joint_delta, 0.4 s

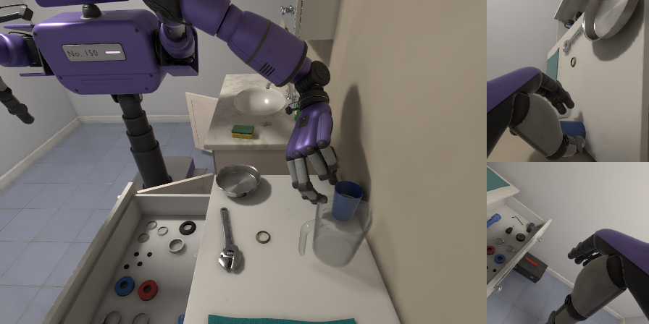R joints 113 11 -79 93 70 -97 78, 763 52 1133, 0 0 -100, 100 0 0, 168, tips 26 -18 216, 37 182 218, 7 183 219, -22 184 213, -49 181 180. L joints 127 11 117 100 -64 -73 -171, 714 906 915, 39 47 -79, -79 61 -2, 74, tips 26 -32 217, 41 -132 219, 11 -132 220, -17 -71 116, -38 -68 104. Torso joints 343. Camera 1263 706 1428, -79 -6 -60, -5 100 -4

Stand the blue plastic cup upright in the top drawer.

R501500500501500499501500 L384466421511621367472501t500500500i500500500m500500500r500500500l500500500
